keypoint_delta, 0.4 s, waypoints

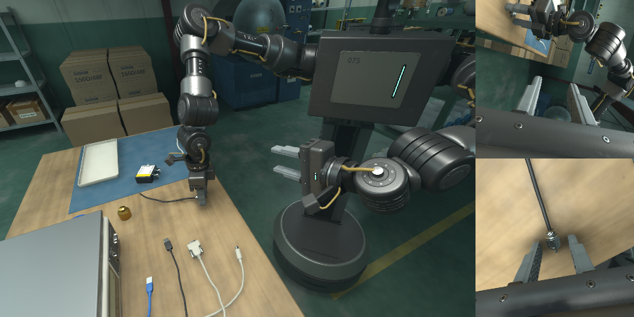R -124 500 511, 0 100 0, -4 0 100, 40. L 86 297 416, -66 23 71, -14 -97 19, 40. Camera 513, -2 57 82, 100 3 0

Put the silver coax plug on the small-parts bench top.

R501481500500499505500499496 L501500501498501498498501497
